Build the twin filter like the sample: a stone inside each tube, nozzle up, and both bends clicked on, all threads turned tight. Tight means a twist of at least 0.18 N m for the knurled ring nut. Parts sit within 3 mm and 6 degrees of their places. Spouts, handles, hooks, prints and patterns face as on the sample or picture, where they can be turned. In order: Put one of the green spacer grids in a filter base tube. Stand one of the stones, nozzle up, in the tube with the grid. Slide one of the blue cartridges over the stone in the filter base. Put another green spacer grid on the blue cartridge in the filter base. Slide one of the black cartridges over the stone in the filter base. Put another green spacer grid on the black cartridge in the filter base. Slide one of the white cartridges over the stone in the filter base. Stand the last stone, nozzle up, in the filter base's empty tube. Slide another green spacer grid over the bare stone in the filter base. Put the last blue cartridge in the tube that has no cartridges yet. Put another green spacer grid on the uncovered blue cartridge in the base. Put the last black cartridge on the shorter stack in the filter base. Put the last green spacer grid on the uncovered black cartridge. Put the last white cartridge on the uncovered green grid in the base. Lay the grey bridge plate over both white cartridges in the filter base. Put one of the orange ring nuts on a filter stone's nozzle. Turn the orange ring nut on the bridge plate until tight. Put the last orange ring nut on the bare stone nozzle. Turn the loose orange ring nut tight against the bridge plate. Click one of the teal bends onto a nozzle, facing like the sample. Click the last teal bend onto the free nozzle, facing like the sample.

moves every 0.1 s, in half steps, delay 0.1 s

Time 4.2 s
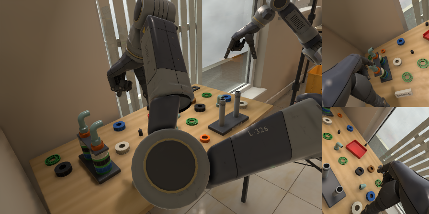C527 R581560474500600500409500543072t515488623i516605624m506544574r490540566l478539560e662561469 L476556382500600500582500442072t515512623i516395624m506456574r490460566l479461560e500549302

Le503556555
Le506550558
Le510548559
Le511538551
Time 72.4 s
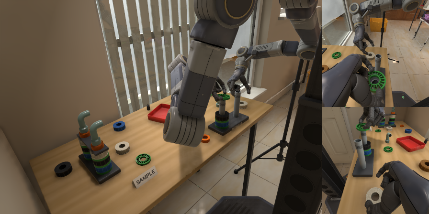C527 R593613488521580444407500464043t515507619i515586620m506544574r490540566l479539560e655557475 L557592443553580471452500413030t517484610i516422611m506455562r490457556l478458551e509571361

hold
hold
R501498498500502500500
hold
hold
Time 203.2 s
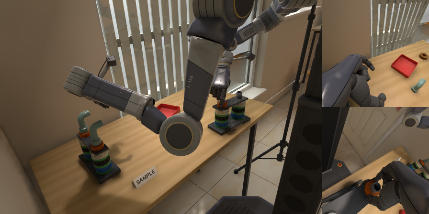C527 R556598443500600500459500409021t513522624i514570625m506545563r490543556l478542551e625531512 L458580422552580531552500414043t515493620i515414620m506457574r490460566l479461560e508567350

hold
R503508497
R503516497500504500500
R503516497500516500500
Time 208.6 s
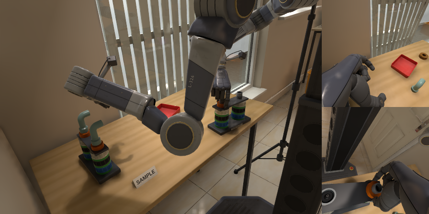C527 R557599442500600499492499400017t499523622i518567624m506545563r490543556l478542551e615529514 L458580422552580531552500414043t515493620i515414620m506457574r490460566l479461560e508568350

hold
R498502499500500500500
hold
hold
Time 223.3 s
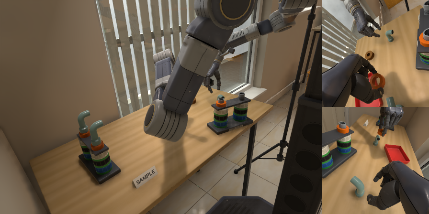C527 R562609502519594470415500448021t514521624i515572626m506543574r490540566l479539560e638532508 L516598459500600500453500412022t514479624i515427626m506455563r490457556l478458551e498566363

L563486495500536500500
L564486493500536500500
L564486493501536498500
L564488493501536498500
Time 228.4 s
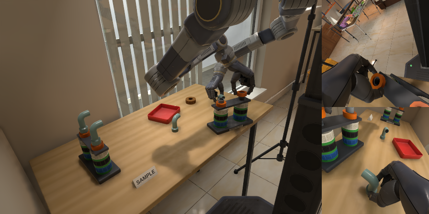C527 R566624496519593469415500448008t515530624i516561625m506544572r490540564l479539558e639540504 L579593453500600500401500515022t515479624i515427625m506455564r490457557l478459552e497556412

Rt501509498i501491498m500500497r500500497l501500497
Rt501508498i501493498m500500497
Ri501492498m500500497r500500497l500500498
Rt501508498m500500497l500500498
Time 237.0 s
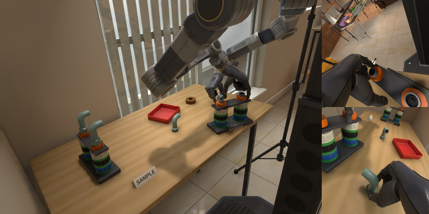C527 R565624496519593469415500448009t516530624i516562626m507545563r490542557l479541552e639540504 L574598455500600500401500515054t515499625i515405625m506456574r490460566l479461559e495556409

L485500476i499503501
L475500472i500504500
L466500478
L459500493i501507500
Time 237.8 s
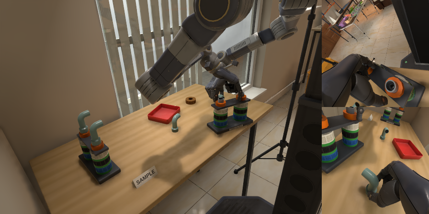C527 R565624496519593469415500448009t516530624i516562626m507545563r490542557l479541552e639540504 L563598452500600500401500516052t515499625i517409626m506456574r490460566l479461559e490556402

L513498539i498498499
L525500528i498497499
Rt500508498 L535500515i499495499e513490530
L539498500i500494500
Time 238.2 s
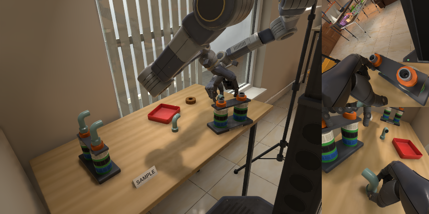C527 R565624496519593469415500448009t516530624i516562626m507545563r490542557l479541552e639540504 L565598461500600500401500516050t515499625i514413626m506456574r490460566l479461559e492554409

L537498486i501496500
L530500472
L519500462i502498500
L504498456
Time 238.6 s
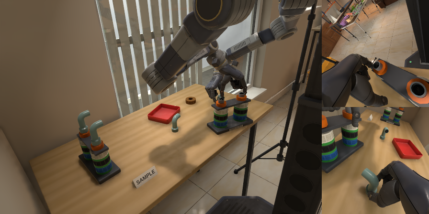C527 R565624496519593469415500448009t516530624i516562626m507545563r490542557l479541552e639540504 L572598460500600500401500516053t515499625i514407625m506456574r490460566l479461559e495554411

L491500450
L477500457
L462498472i500501500e477502463
L453498492i499501500e476494474
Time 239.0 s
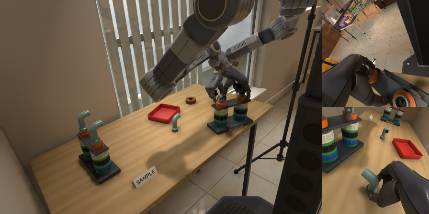C527 R565624496519593469415500448009t516530624i516562626m507545563r490542557l479541552e639540504 L571598450500600500401500515054t515499625i516405625m506456574r490460566l479461559e493557403

L453500512i499501500e481490487
L461500529t502502500e489488506
L475500541t501501500i500501500e498486525
L493498550e506484540
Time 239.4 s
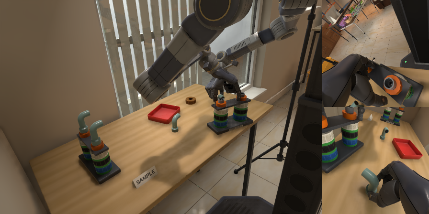C527 R565624496519593469415500448009t516530624i516562626m507545563r490542557l479541552e639540504 L562598451500600500401500516053t515499625i515406625m506456574r490460566l479461559e489556400

L517498547e515486546
L532500536e520490544
L546500520e522494538
L549498502503500499500
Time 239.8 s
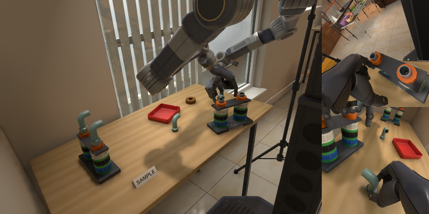C527 R565624496519593469415500448009t516530624i516562626m507545563r490542557l479541552e639540504 L564598462500600499401500516053t515500625i515407625m506456574r490460566l479461559e492553410

L547498483
L537498466
L523500453
L512500457t500493500i500508500
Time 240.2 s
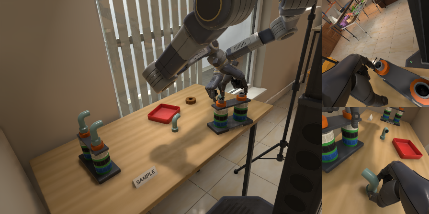C527 R565624496519593469415500448009t516530624i516562626m507545563r490542557l479541552e639540504 L574598460500600500401500516053t515500625i515407625m506456574r490460566l479461559e495554413

L508498477t500489500i500512500
L508500492
L510500498t500498500i500502500
L512500499t500496500i501505500m500500498r500500498l500500498
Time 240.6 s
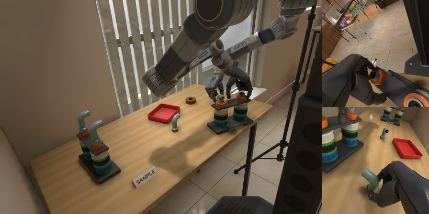C527 R565624496519593469415500448009t516530624i516562626m507545563r490542557l479541552e639540504 L576598454500600500401500516039t515491625i515416625m506456574r490460566l479461559e496556410

L512498497t500486499i501515499m500500497r500500497
L509498495t500482498i501518498m500500497l501500497
L507498494t500501500i500498500m500500502r500500502l500500502
L504500495i499490500r500500502l500500502
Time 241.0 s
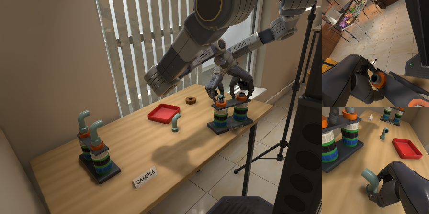C527 R565624496519593469415500448009t516530624i516562626m507545563r490542557l479541552e639540504 L578598454500600500401500516027t515483624i516426625m506456572r490460564l478461558e497556411

Lt500510500i499488500
Lt500505500i500495500r500500501
Lt500501500i500500501
Li500502500
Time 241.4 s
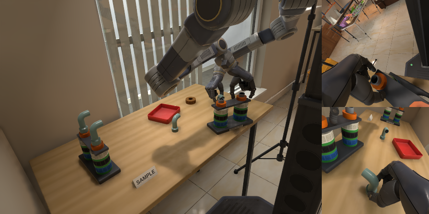C527 R565624496519593469415500448009t516530624i516562626m507545563r490542557l479541552e639540504 L579598454500600500401500516036t515488624i515418626m506456574r490460566l478461559e497556411

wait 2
Rt499508498
hold
Lt500492500i500509500
Lt500489500i500512500
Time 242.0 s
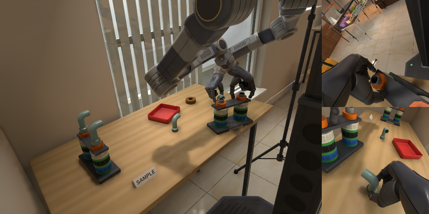C527 R565624496519593469415500448008t514530624i516562626m507545563r490542557l479541552e639540504 L579598454500600500401500516035t515488625i515419625m506456574r490460566l478461559e497556411

Lt500489500i500512500
Lt500495500i500505500
Lt500496499i501504499
Lt501484496i502516496m500500497r500499498l501500498
Lt502472491i504527490r500500497
Rt502508498 Lt503468490i505531489m500500497l501500497
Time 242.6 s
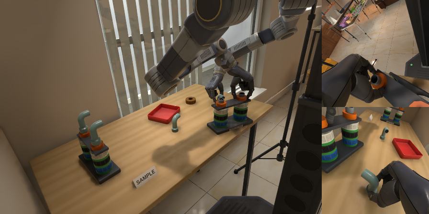C527 R565624496519593469415500448008t514530624i516562626m507545563r490542557l479541552e639540504 L579598454500600500401500516021t516479624i515430625m506456573r490460565l479461558e497556411

L499502497t502468489i505531488m500500497r500500497
L500506496t503468489m500500497r500500497l500500498
L499510493t509469489i494531487m500500497l500500498
L498512495t514469490m500500497r500500497l500500498
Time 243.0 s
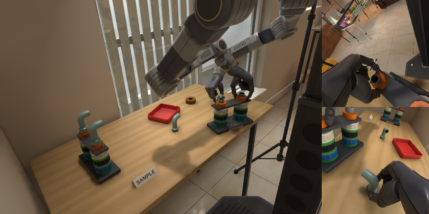C527 R565624496519593469415500448009t515530624i516562626m507545563r490542557l479541552e639540504 L579598454501600500401500515016t507476623i528433625m506456569r491460562l479460556e497556411

L498512495t517470490i493530487m500500497l500499498e498496504
hold
Lt517468489i498531488m500500497r499499497l500499498
Li503529490m500500497l500499498
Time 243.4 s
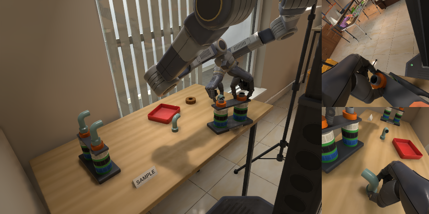C527 R565624496519593469415500448009t515530624i516562626m507545563r490542557l479541552e639540504 L579598454501600501401500516020t517479624i515432625m506456566r491460559l479460553e497556411

Lt505467489i505528490
hold
L499514493499512502500t499468489i505529489m500499499r500498499l500499499
L499512493499536502500
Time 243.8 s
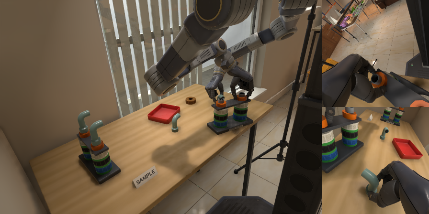C527 R565624496519593469415500448009t515530624i516562626m507545563r490542557l479541551e639540504 L579598455501600501401500517019t522478624i514431625m506456563r490459557l478459552e497555411

L499512493497550501500
L499512493499554502500
L499512493499556502500t499468490i506530489
L498512495499556502500
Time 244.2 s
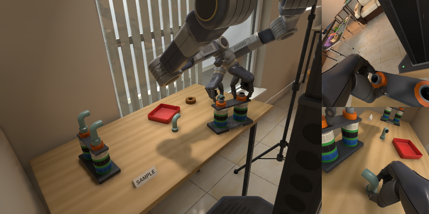C527 R565624496519593469415500448009t515530624i516562626m507545563r490542557l479541551e639540504 L580598454500600501411500546020t522478624i514431625m506455563r490457556l478458551e500551420

L496512494499556502500
L492512492499556502500t509469489i490531486e534474541
L492510494502556501500t516470490i486531486e535472540
L495512498502556501500t519470489e540474537
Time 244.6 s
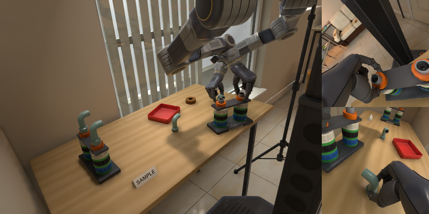C527 R566624496519593469415500448009t515530624i516562626m507545563r490542557l479541552e639540504 L580598454500600499442501582017t508475623i526432625m506455563r490457556l478458551e507546430

L499512502502556501500t517468489i500531488
L497512501501556503500t511467489i503530489
L496512500501542503500t504469489i505529490
L492512499501520503500t498471491i505528490
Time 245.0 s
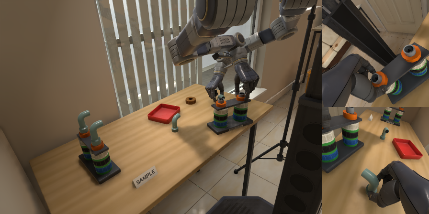C527 R566624496519593469415500448009t515530624i516562626m507545563r490542557l479541552e639540504 L581598454501600499480501598019t526477624i517430625m506455563r490457556l478458551e516540437

Lt493470490i502531488
hold
hold
L494504499t501484496i501517495
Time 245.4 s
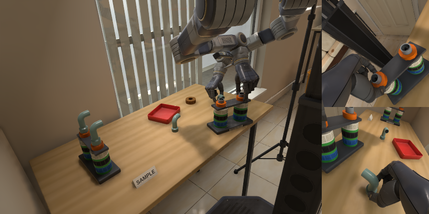C527 R565624496519593469415500448009t515530624i516562626m507545563r490542557l479541551e639540504 L580598454501600499485501599019t519477624i518430625m506455563r490457556l478458551e518539438

L494498499502498501500t506500500i498502500
L496496498502484501500t506502500i497499500
L496496498502464501500t506503500i498499500
L497498497502442501500t503503499i499498499e454518471
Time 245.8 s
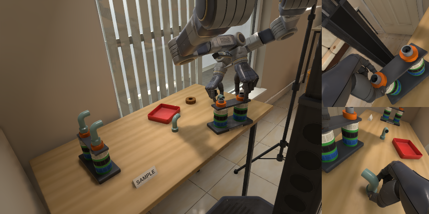C527 R565624496519593469415500448009t515530624i516562626m507545563r490542557l479541552e639540504 L579598454500600499476501597022t522479624i516427626m506455563r490457556l478458551e517540438

L500500496502426501500t499506500i499496499m500501503r500501502l500501501
L500500496500420500500t495505500i499495499m500501507r500503503l501502505
L500500496501418498500t494503501i500496500m500502507r500502506l500502503e444538438
L500500496500416500500t494501500i500499500m500501507r500501504l501502506
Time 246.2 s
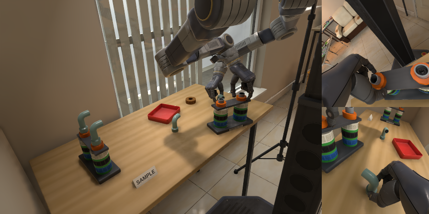C527 R565624496519593469415500448009t515530624i516562626m507545563r490542557l479541552e639540504 L579598454500600500428500569030t520484624i514422625m506456567r490460558l478459554e506546428

L498498495500420500500m500500505r500500503
L500498496500436500500i500502500r500500502l501501504
L500500496500456500500m500499502r500500502
L501500498500478500500t499499500r500500502
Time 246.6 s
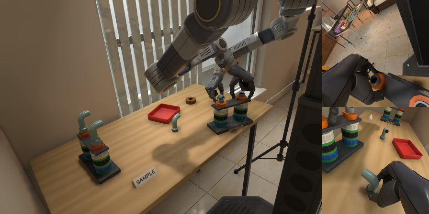C527 R565624496519593469415500448009t515530624i516562626m507545563r490542557l479541552e639540504 L579598453500600500403500526030t516484624i515422625m506457573r490460563l479461558e497554414

Lr500500502l500500501
Lr500500502
Lt499497500i500503500
Lt500493500i500507500
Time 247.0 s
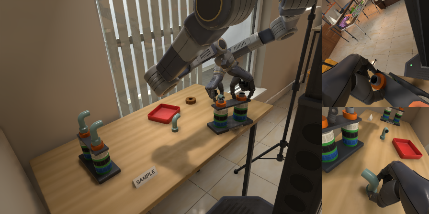C527 R565624496519593469415500448009t515530624i516562626m507545563r490542557l479541552e639540504 L579598454500600500401500516029t515483624i515423625m506456574r490460565l479461559e497556411

Lt500492499i501508499m500500499l500500499
Lt501482496i502517496m500500497r500500498l501500498
Lt503471492i504527492r500500497l501500497
Lt503469491i504529491m500500497
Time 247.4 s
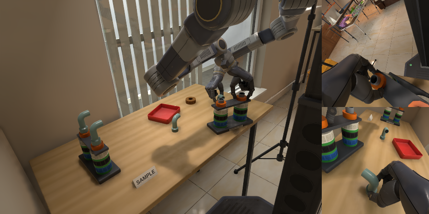C527 R565624496519593469415500448009t515530624i516562626m507545563r490542557l479541551e639540504 L579598453500600500401500516022t515479624i515428625m506456572r490460565l479461558e497556411

Lt503468490i504530490m500500497r500500497l501500497
L500504496t504468490m500500497r500500497
L500510496m500500497l501500498e496498498
L499512497m500500497r500500497l500500498
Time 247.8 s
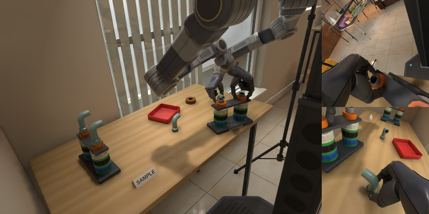C527 R565624496519593469415500448009t515530624i516562626m507545563r490542557l479541551e639540504 L579598453500600500401500516021t515478624i514429625m507456568r490460561l479461555e497556411

L499514497
Lm500500497r500499497l500499498
hold
hold
L500514496500522500500m500499498r499499499l500499499
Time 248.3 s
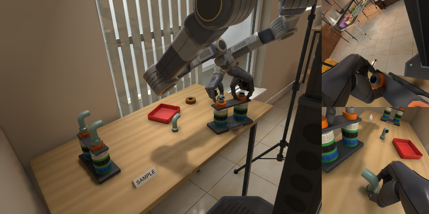C527 R565624496519593469415500448009t515530624i516562626m507545563r490542557l479541552e639540504 L579598453500600500401500516020t515478624i514429625m507456564r491460558l479460552e496555411

L500514496500544500500
L500514496499552502500
L500514496499554502500t501469490r500499499l500499499
L500514496500554500500
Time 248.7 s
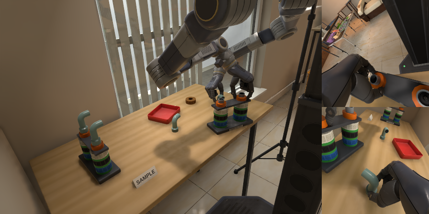C527 R565624496519593469415500448009t515530624i516562626m507545563r490542557l479541551e639540504 L579598454500600500409500541021t517478624i514429625m507455563r490459557l479459552e499552418

L500512496500554500500
L500512496499554502500t501469490r500498499e533474545
L500514496499554502500e536474542
L500512496500554500500e538478537
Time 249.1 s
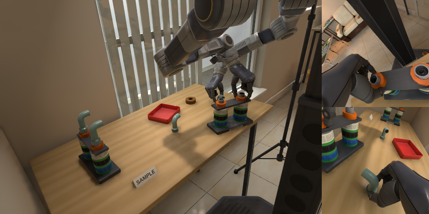C527 R565624496519593469415500448009t515530624i516562626m507545563r490542557l479541552e639540504 L579598454500600500436500577021t517478624i514429625m507455563r490457556l478458551e505546428

L500512496500550500500e537480530
L499512497500530500500
hold
L499512497500502500500
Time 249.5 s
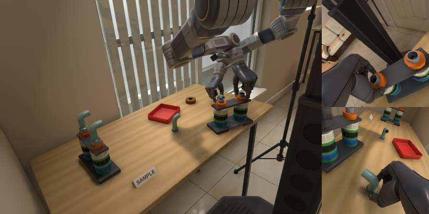C527 R565624496519593469415500448009t515530624i516562626m507545563r490542557l479541552e639540504 L579598454501600500460500592021t517478624i514429625m507455563r490457556l478458551e511541434

hold
Lt500476493i504523493
L500504496t500492499i501508499
L500498496499498502500t500501500i500499500
L499498497499482502500t500502500i500498500
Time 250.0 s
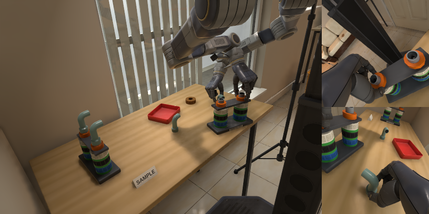C527 R565624496519593469415500448009t515530624i516562626m507545563r490542557l479541552e639540504 L579598454501600500461500592021t517478624i514429625m507455563r490457556l478458551e512541435

L499498497500462500500t500502500i500497500
L500498496501438498500t500503500i500497500
L500500496500420500500e446534443
L499500497500414500500i500499500
